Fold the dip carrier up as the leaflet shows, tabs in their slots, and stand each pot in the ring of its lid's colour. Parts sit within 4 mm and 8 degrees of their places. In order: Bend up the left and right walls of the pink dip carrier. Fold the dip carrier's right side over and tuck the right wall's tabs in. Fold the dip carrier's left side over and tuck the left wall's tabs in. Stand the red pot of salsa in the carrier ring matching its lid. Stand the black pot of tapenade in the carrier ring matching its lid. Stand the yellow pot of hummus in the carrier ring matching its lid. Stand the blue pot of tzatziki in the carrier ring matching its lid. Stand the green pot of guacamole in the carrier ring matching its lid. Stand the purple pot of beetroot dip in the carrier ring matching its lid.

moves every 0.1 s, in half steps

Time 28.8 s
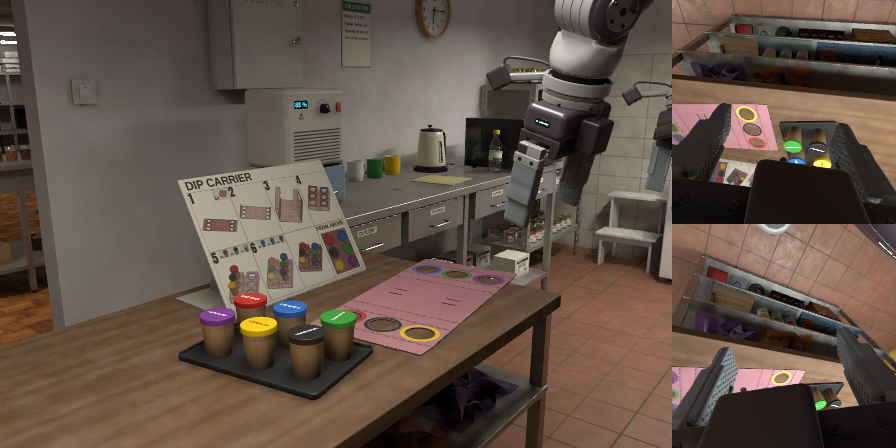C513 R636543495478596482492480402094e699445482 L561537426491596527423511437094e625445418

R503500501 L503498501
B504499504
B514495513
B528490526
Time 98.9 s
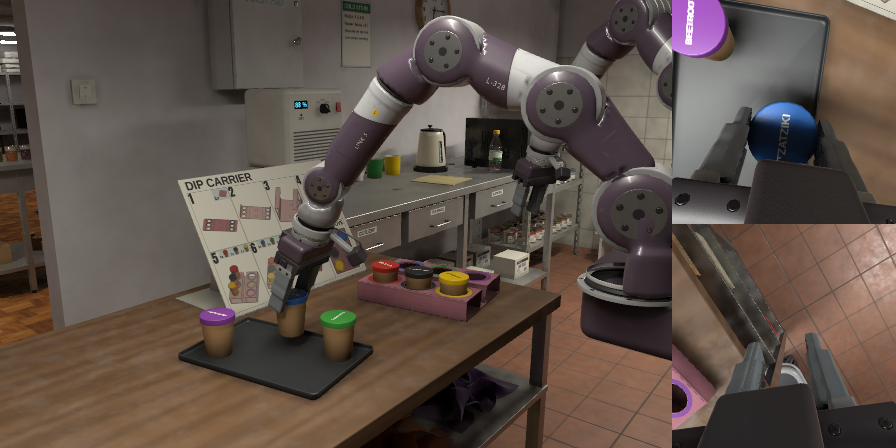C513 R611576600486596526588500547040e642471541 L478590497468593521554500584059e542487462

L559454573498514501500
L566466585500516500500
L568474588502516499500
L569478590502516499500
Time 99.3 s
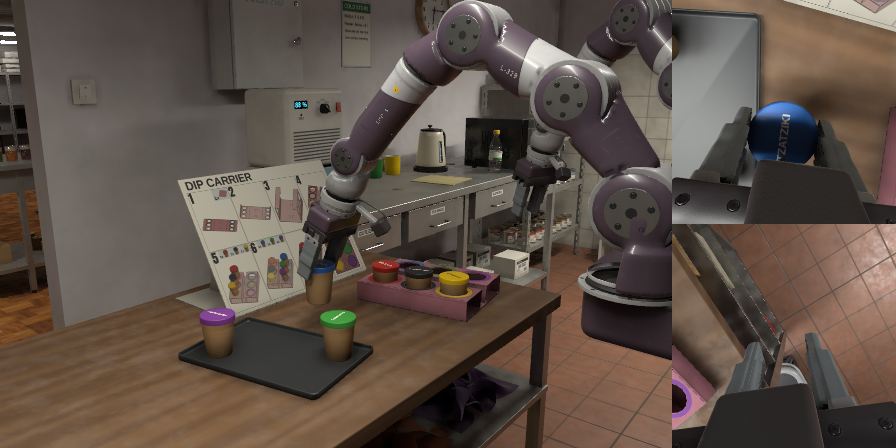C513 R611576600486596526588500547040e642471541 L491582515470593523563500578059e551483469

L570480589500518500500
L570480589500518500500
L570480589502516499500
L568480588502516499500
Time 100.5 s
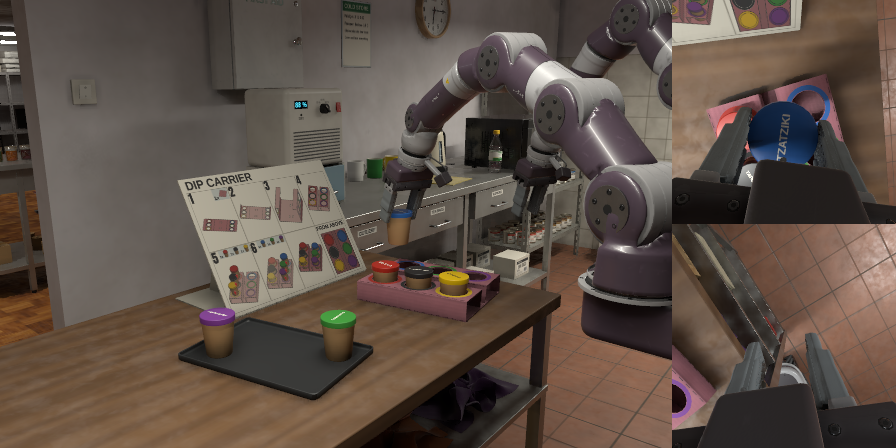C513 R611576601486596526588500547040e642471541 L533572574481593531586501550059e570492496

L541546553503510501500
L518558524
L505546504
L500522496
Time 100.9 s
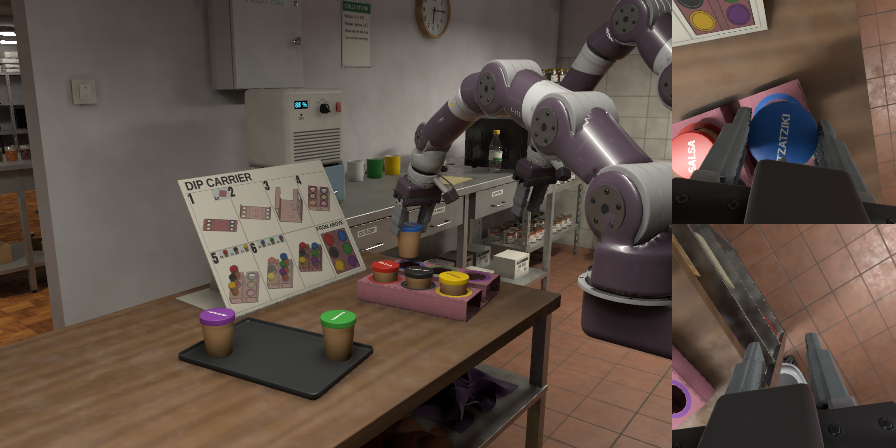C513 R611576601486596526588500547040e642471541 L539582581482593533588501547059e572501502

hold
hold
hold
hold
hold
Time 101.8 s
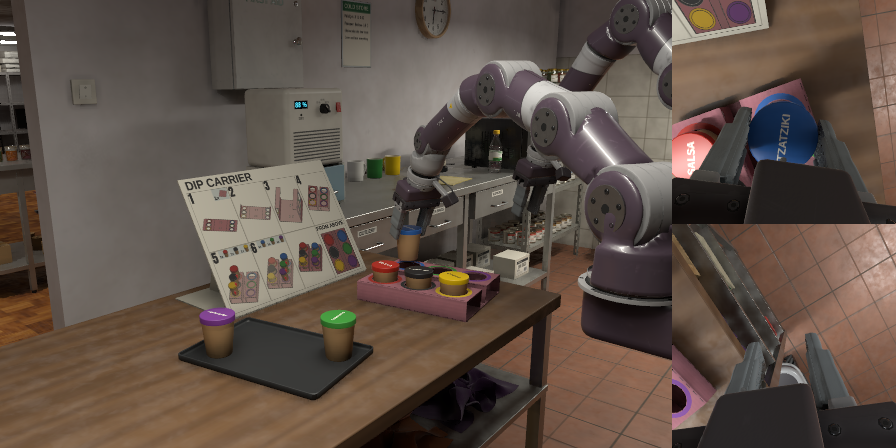C513 R611576601486596526588500547040e642471541 L538583581482593533588501547059e571501502

L499518498
L499538498
L501550497
L501548497
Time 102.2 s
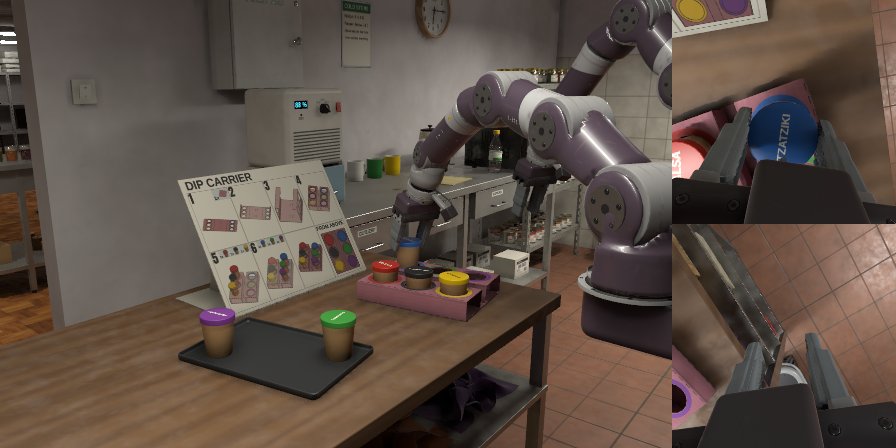C513 R611576601486596526588500547040e642471541 L538592581482593533588501547059e571505503

L501542497
L501528497
L500514496
hold
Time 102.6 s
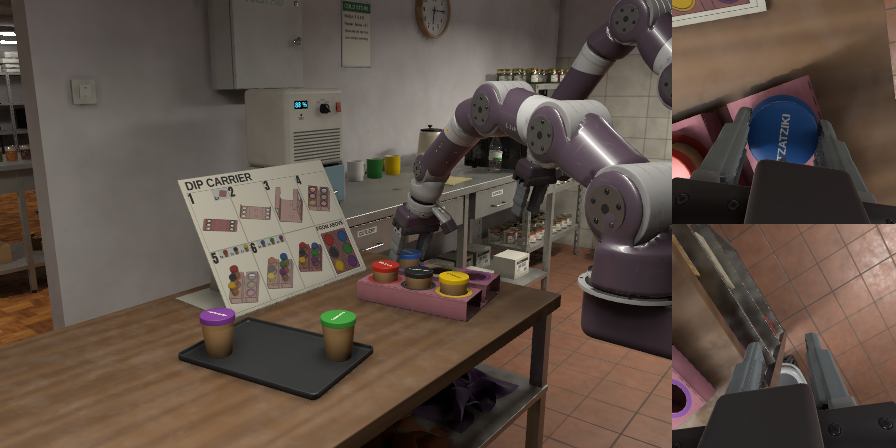C513 R611576600486596526588500547040e642471541 L538597581482593533588500547059e570509505

hold
L501500497498500501515
hold
hold
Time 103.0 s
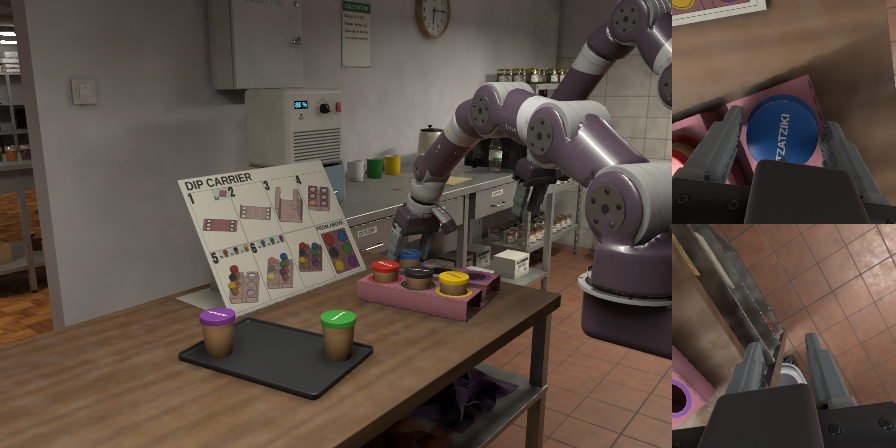C513 R611576601486596526588500547040e642471541 L538598581482593532588501547074e570510505

hold
L500484496
L500460496
L498436492
L494424481500498500500
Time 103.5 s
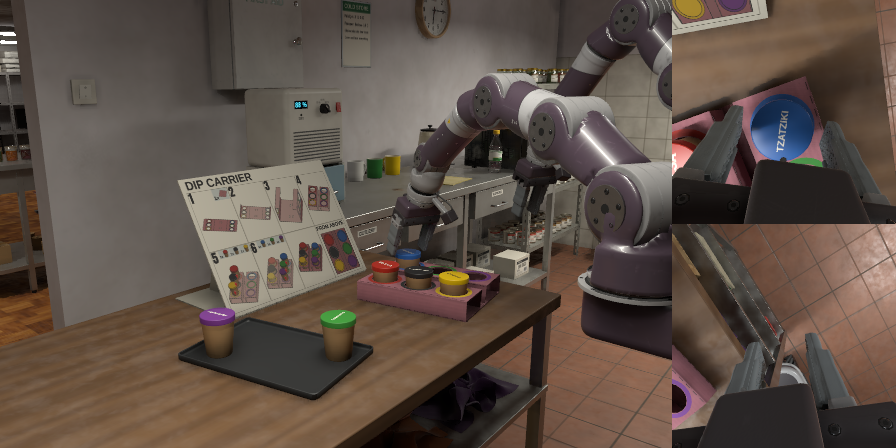C513 R611576601486596526588500547040e642471541 L538590581482593533588501547074e571505503

L485434456500494500500
L472464424499488498500
L464490403499486498500
Re498504501 L460504396499484498500e482446455
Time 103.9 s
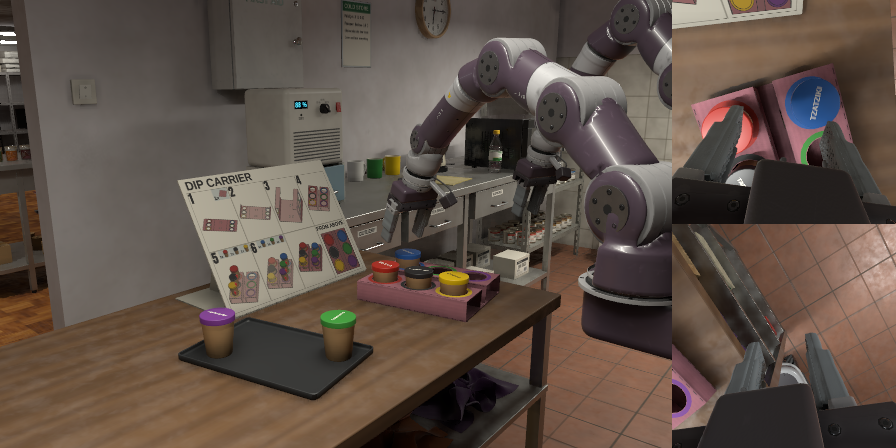C513 R611576600486596526588500547040e642471541 L533581567480593532585500553074e570491494

L459506394497484499500
L459506394497484499500
L461508393497484499500
L461506393497484499500
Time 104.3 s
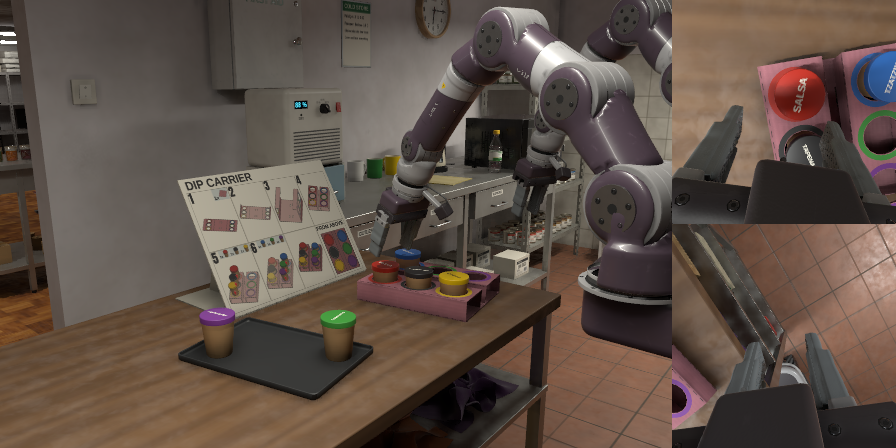C513 R611576601486596526588500547040e642471541 L525583545477593529578500562074e566482484

L461506393497484499500
L461506393499484498500
L460506396499484498500
L460506396497484499500
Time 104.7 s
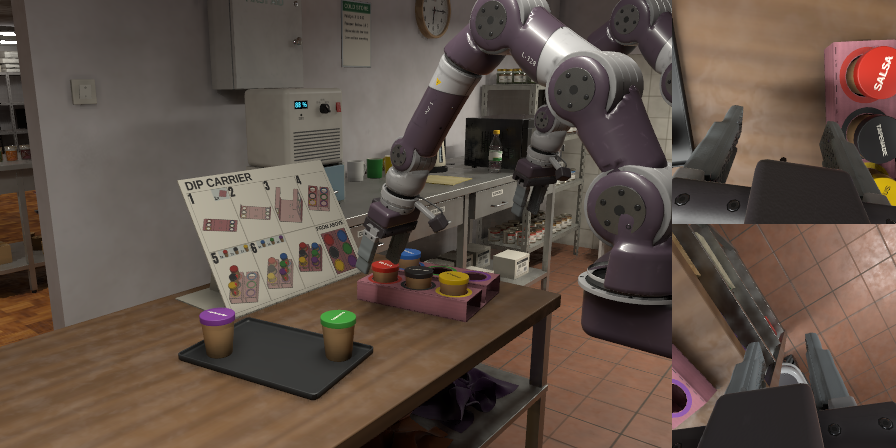C513 R611576600486596526588500547040e642471541 L517584523475593526570499571074e562477473

L462506395497484499500
L459506394498484501500
L459506394498484501500
L459506394497484499500
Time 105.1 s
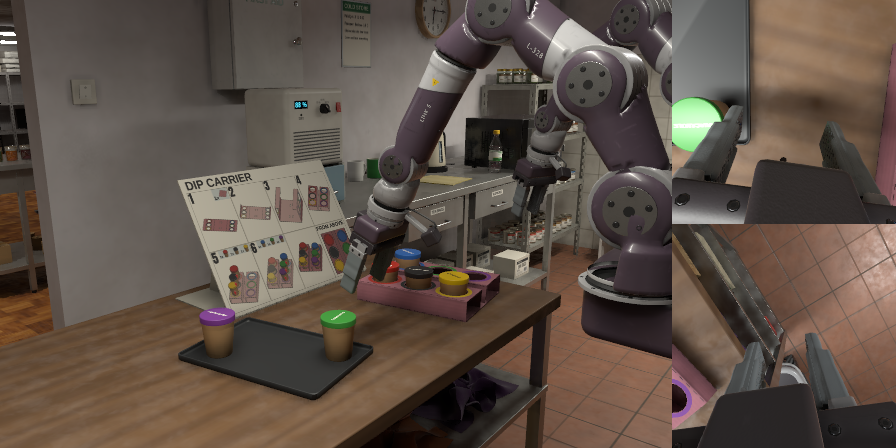C513 R611576600486596526588500547040e642471541 L509585501472593523562500578074e559475463

L461506398497484499500
L466506407497486499500
L476504429500490500500
L488502463
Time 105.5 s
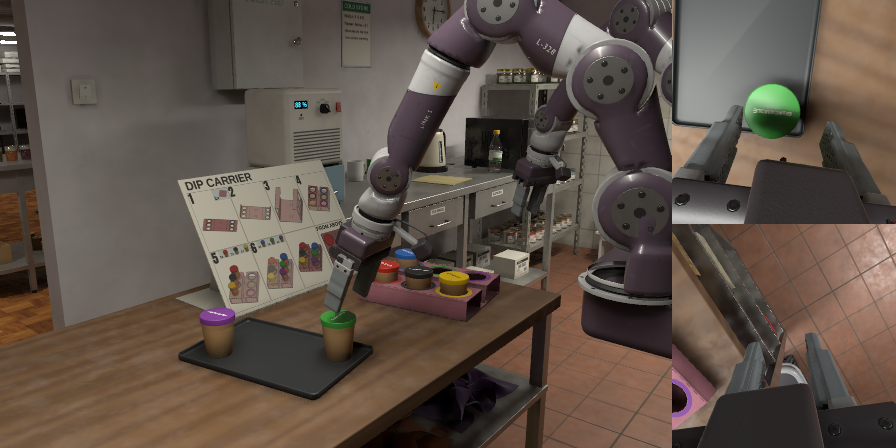C513 R611576600486596526588500547040e642471541 L502586483471594520554499584074e556475454

L498502488498498501500
hold
hold
hold
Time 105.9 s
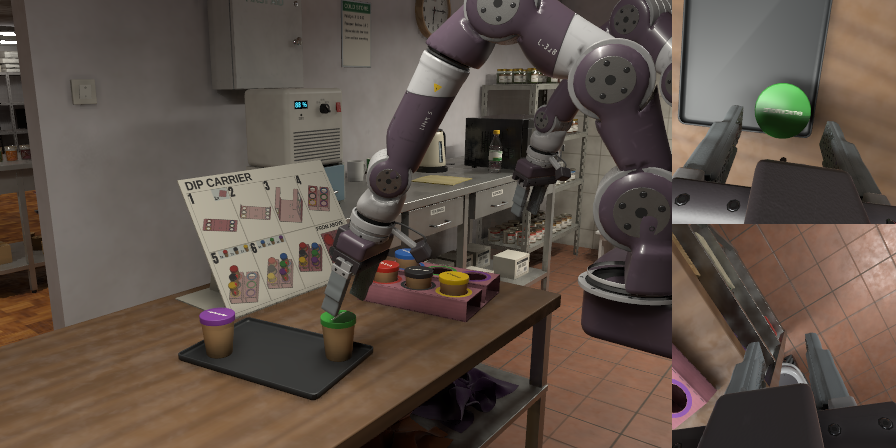C513 R611576600486596526588500547040e642471541 L502587482470594519554500584074e556475454

hold
hold
L503498498
hold
L503500498
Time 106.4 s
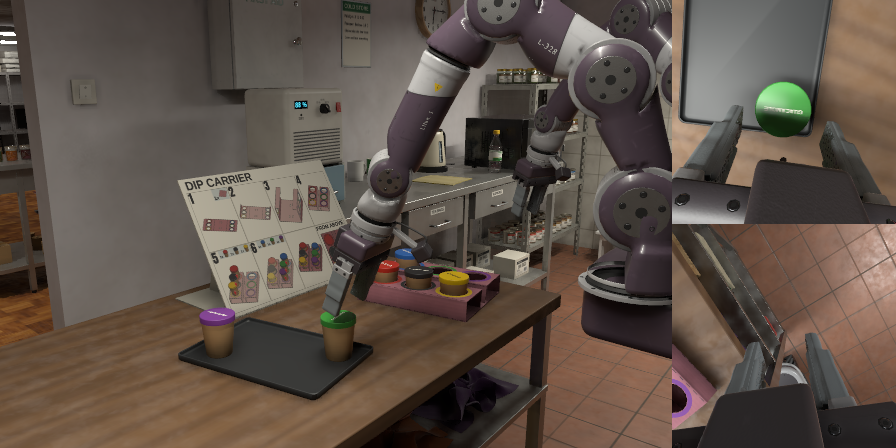C513 R611576600486596526588500547040e642471541 L502587481470594519554500584074e556475454

hold
L502498499
Re503508494 L500500500e503510498
L492516502e491520505
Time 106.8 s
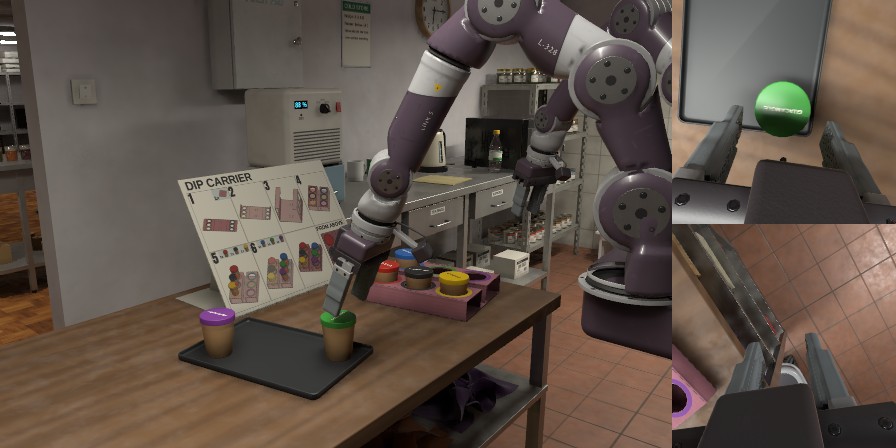C513 R611576600486596526588500547040e642472541 L502587482470594519554500584074e556475454

L483532507
L480540509
L486542508
L493526504
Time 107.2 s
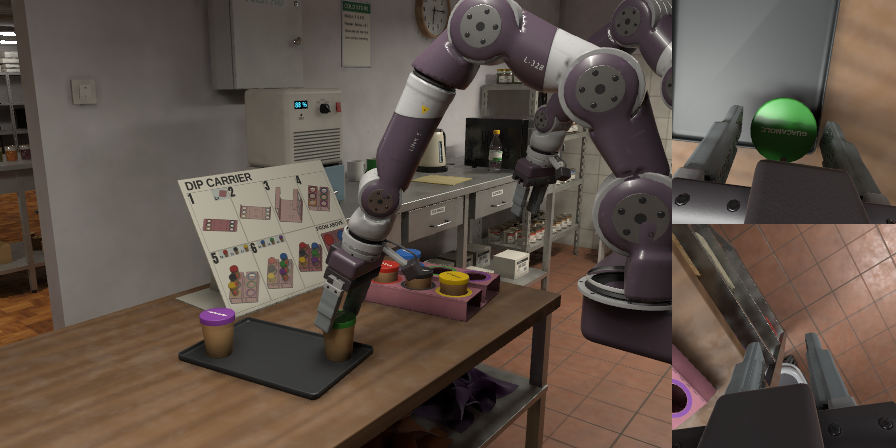C513 R611576600486596526588500547040e642472540 L498595483471594518554500584074e551482456

L500510500
hold
hold
L500498500
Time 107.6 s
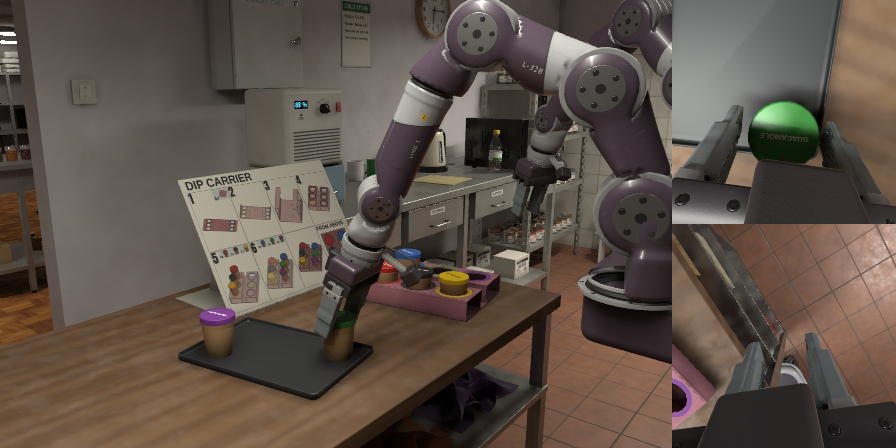C513 R611576600486596526588500547040e643472540 L498597483470594519554500584074e550484457

L500498500500500500481
hold
hold
hold
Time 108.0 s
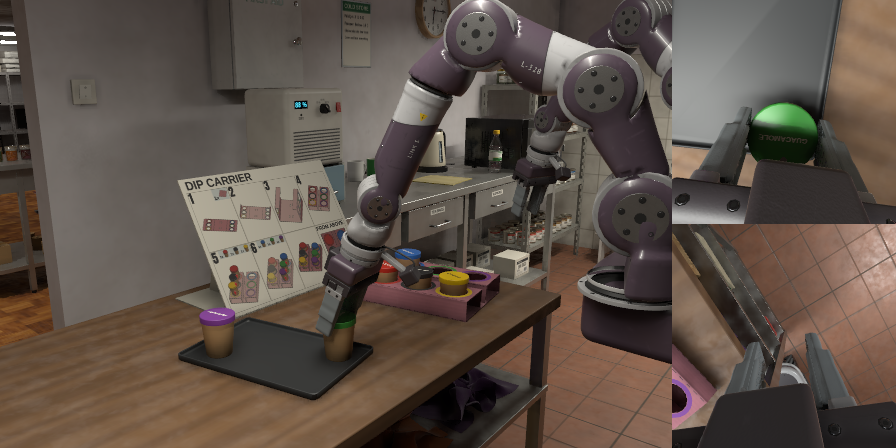C513 R611576600486596526588500547040e642472540 L498597484470594519554500584059e550484457

L502496499
L504474500500500500494
L508450507500502500500
L526442534500506500500
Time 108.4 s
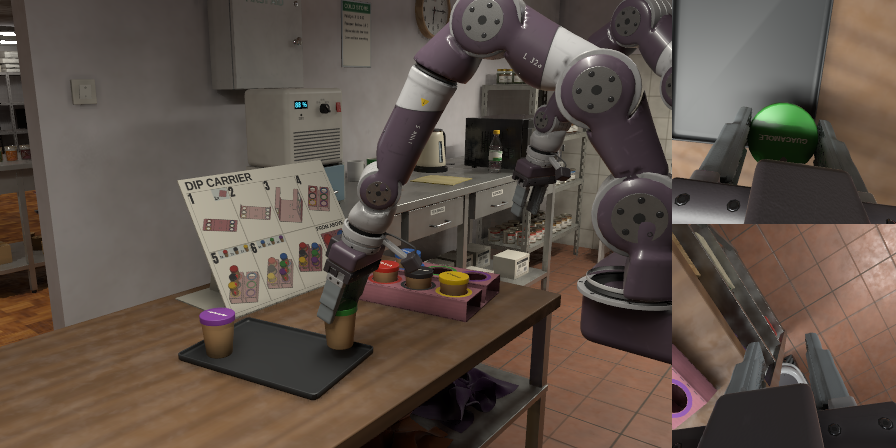C513 R611576600486596526588500547040e643472540 L499590485470594519555500584059e552479456

L547448563500512500500
L559460581500516500500
L564470590502518499500
L565478592502518499500
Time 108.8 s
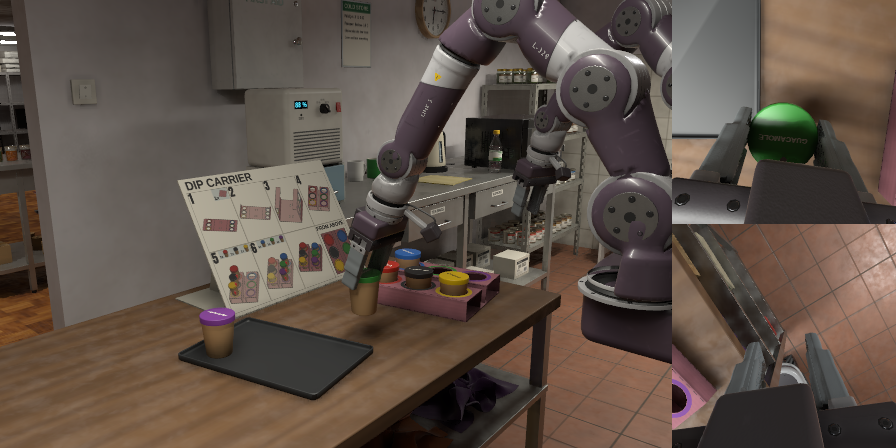C513 R611576600486596526588500547040e642472540 L511583503473594522564501577059e561474462

L565478592502518499500
L566478594502520499500
L568478593502520499500
L567480591502518499500
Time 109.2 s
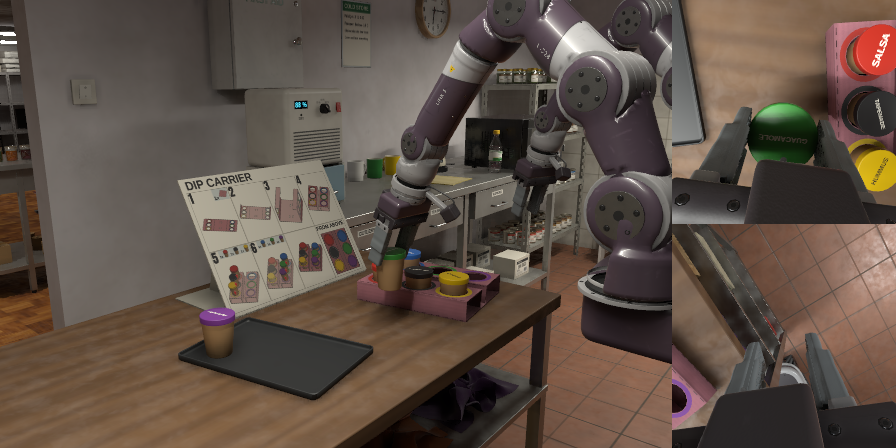C513 R611576600486596526588500547040e642472540 L524579523476594525574501568059e568474469

L567480591502518499500
L565478592502518499500
L565478592502518499500
L567478591502518499500
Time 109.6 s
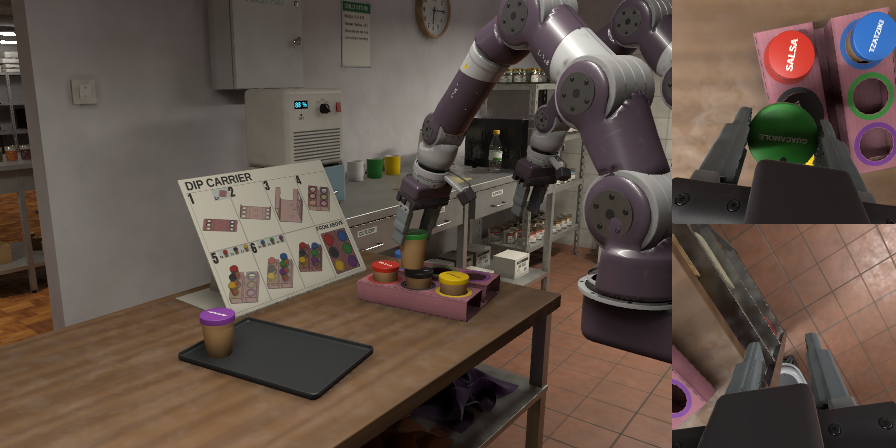C513 R611576600486596526588500547040e642472540 L537575543480594528582501558059e574476477

L567480591502520499500
L566480589502520499500
L563484588502518499500
L557508582503516501500
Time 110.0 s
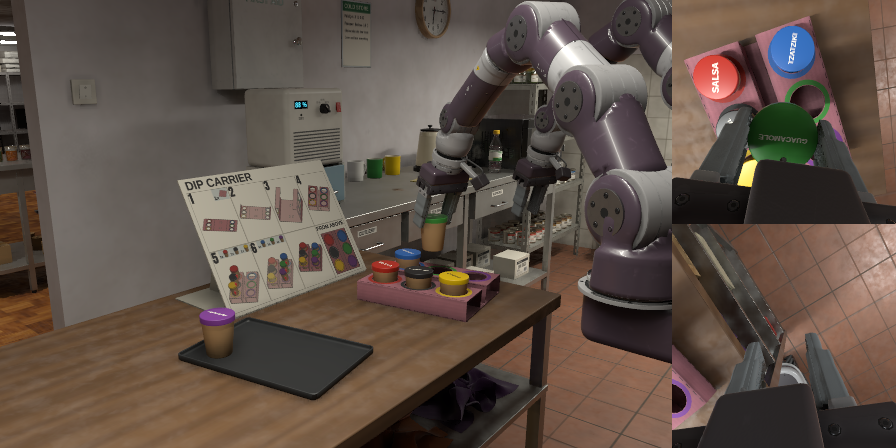C513 R611576601486596526588500547040e643472540 L550572563484594530589501546059e578481487

L550534568503514501500
L530552538
L511554512502504499500
L502534499
